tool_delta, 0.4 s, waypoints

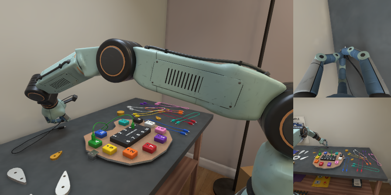R -388 324 736, -11 75 66, 12 67 -74, 1, tips 0 -4 141, 14 -1 144, -6 5 142. Base. Camera 1143, 1 27 96, 100 -3 0

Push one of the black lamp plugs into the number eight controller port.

R500496495500500500527t501518487i460490467m526481476 B500500500
